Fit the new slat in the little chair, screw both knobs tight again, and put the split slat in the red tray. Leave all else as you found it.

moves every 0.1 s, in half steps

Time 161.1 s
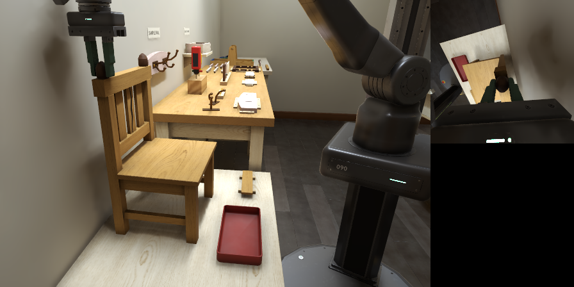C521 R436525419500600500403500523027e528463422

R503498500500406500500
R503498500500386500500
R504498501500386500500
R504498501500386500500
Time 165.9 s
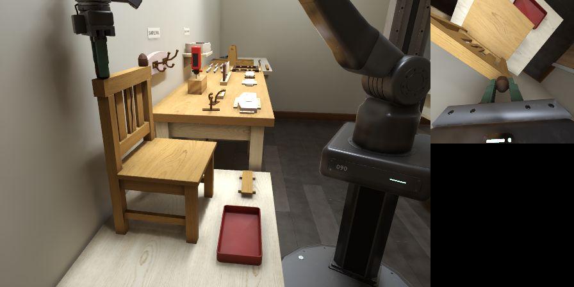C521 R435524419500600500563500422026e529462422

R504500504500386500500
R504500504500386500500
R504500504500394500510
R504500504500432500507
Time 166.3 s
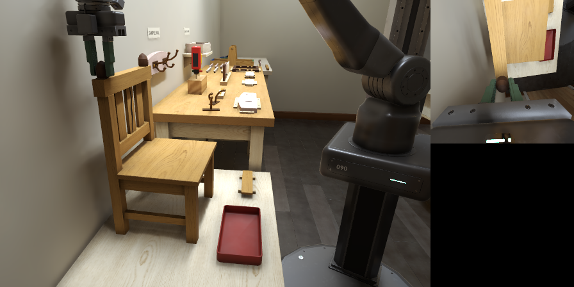C521 R436524419500600500598500482026e529462422

R504498504500482500500
R503498503500542500500
R503498503500588500500
R504498501500610500500
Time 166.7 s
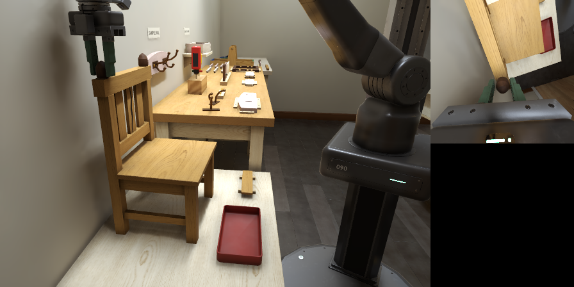C521 R436524419500600500588500453033e529462422

R503498500500614500500
R503498500500614500500
R503498500500614500500
R504498501500614500500
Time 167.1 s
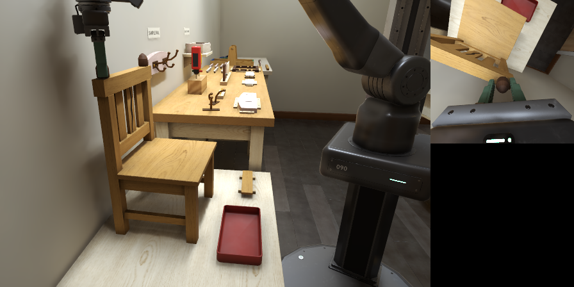C521 R436524419500600500524500403033e529462422

R504498501500614500500
R503498500500614500500
R503498500499614501500
R503498500499614501500
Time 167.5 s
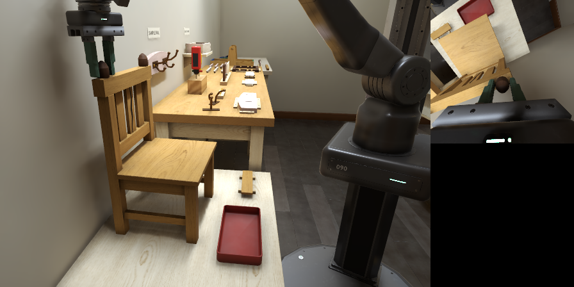C521 R436524419500600500454500411033e529462422

R503496503500614500500
R501498501500614500500
R503498500500614500500
R504498501500614500500
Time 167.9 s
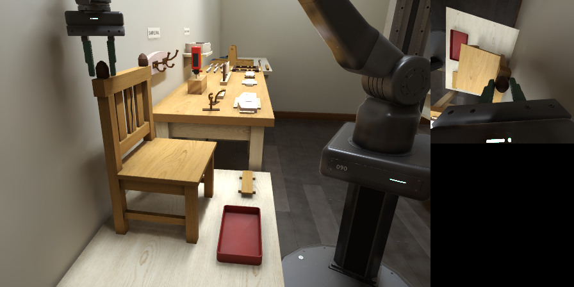C521 R436524419500600500401500485033e528463422

R504498501500608500485
R503498500500568500500
R503498500
hold
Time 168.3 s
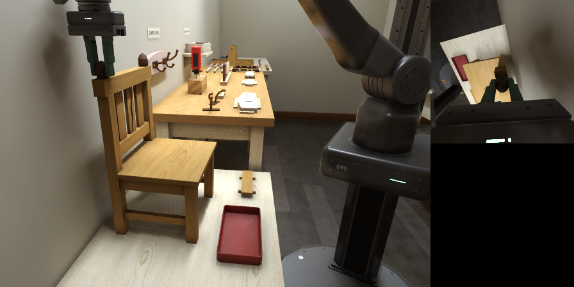C521 R436524419500600500403500526026e528463422

hold
hold
R503498500499500501491
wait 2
R503498500501454501500
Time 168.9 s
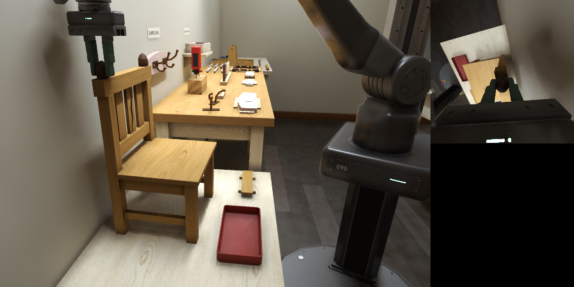C521 R436524419500600500403500525026e528463422

R503498500501408501500
R503498500500388500500
R504498501500388500500
R504498501500386500500
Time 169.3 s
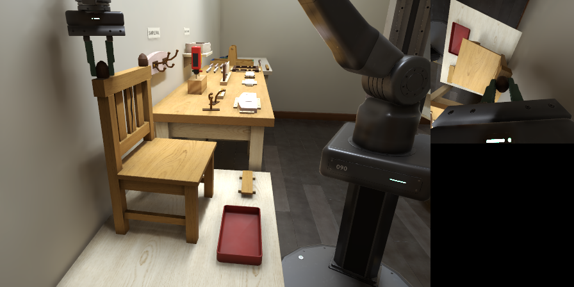C521 R435524419500600500411500454026e528463422

R504498501500386500500
R504498501500386500500
R504498501500386500500
R504498501500386500500
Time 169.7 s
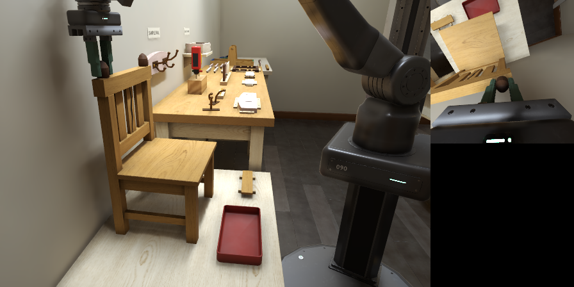C521 R435524419500600500475500403026e529462422

R504498501500386500500
R506498503500386500500
R506498503500386500500
R506498503500386500500
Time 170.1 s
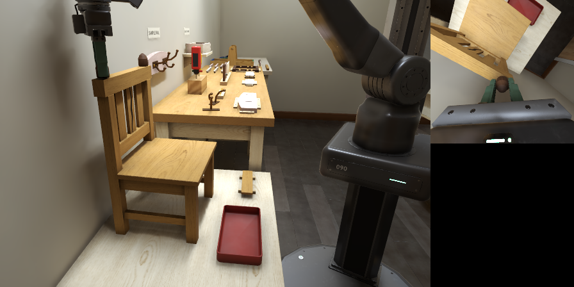C521 R435524419500600500555500416026e529462422

R506498503500386500500
R504500504500386500500
R504500504500394500510
R504498504500434500507
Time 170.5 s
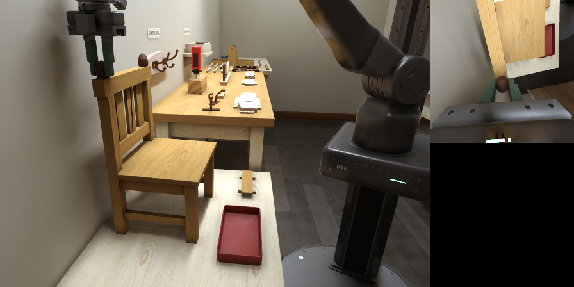C521 R436524418500600500598500482026e529462422

R504498504500484500500
R503498503500542500500
R503498500500586500500
R501498499500608500500
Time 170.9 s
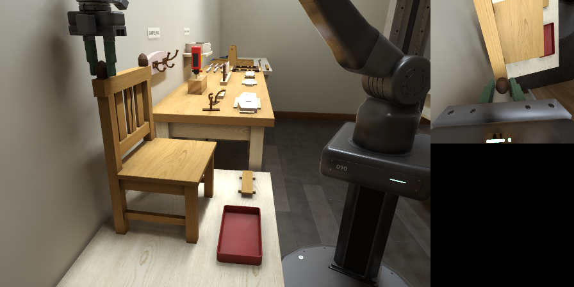C521 R436524419500600500593500462033e529462422

R503496500500614500500
R503498500500614500500
R504498501500614500500
R503498500500614500500
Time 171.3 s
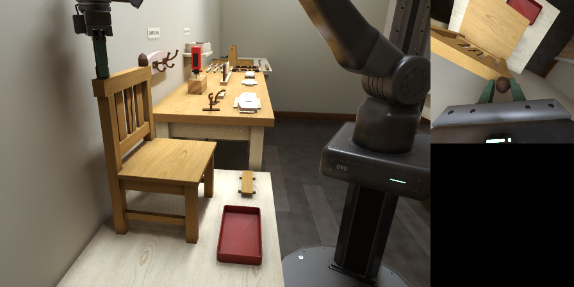C521 R436524419500600500544500410033e529462422

R503498500500614500500
R503498500500614500500
R504498501500614500500
R503498503500614500500
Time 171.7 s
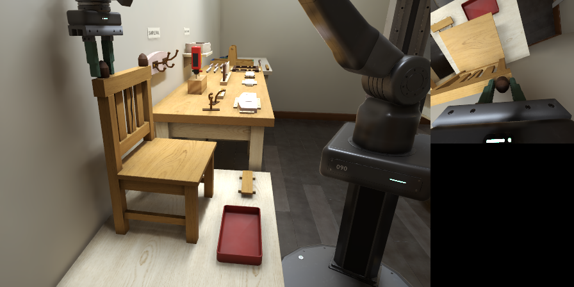C521 R436524419500600500453500412033e529463422

R503498503500614500500
R503498500499614501500
R503498500499614501500
R503496500500614500500
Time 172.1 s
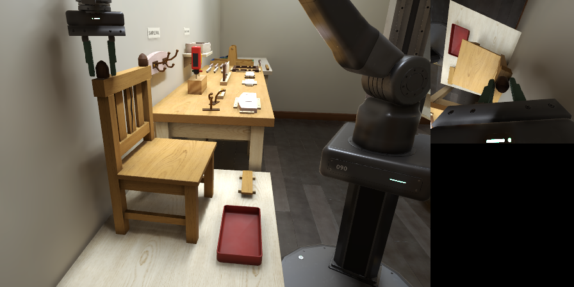C521 R436524419500600500403500475033e529462422

R503498500500606500486
R503498500500566500500
R504498501500516500500
R504498501500458500500
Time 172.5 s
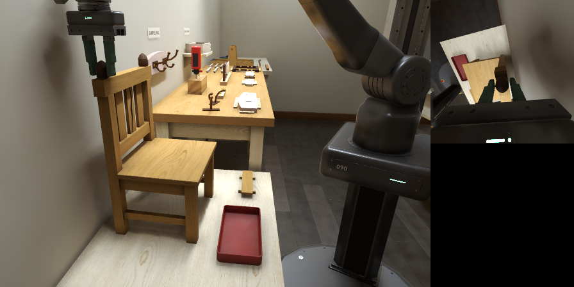C521 R436524419500600500403500523030e528463422

R504498501500414500500
R504498501500392500500
R504498501500386500500
R504498501500386500500
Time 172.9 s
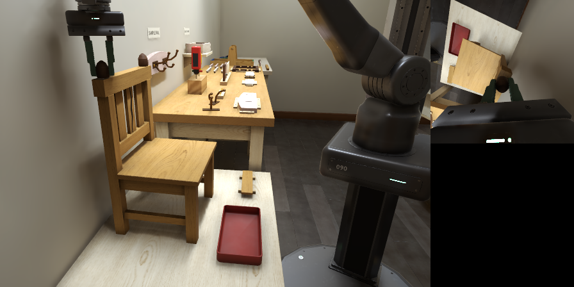C521 R436524419500600500407500464026e528463422

R504498501500386500500
R504498501500386500500
R504498501500386500500
R504498501500386500500
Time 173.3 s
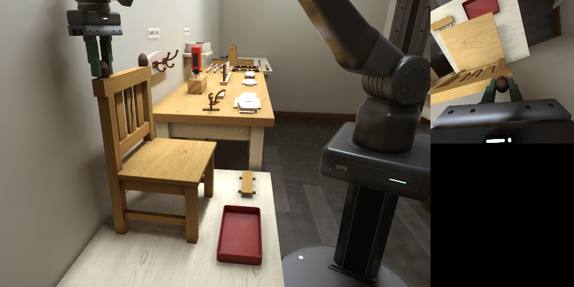C521 R435524419500600500474500403026e528463422

R504498501500386500500
R504498501500386500500
R506498503500386500500
R506498503500386500500
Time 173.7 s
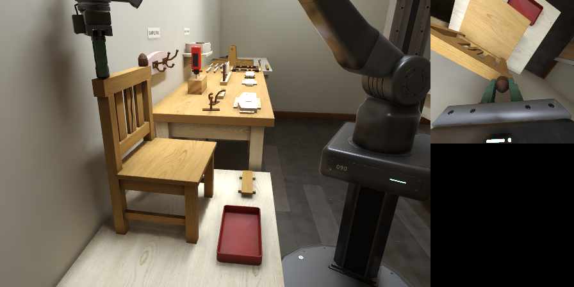C521 R435524419500600500554500416026e529462422

R504498504500386500500
R504498504500386500500
R504498504500394500510
R504498504500432500507
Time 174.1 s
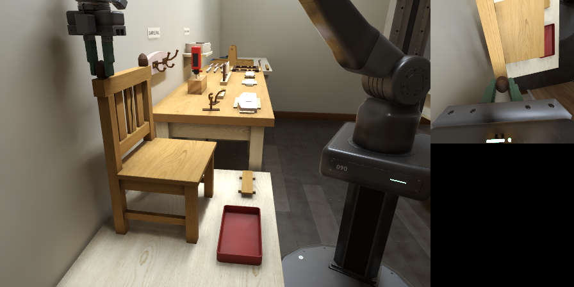C521 R436524419500600500598500482026e529462422

R503498503500482500500
R503498503500542500500
R503498503500588500500
R504498501500610500500
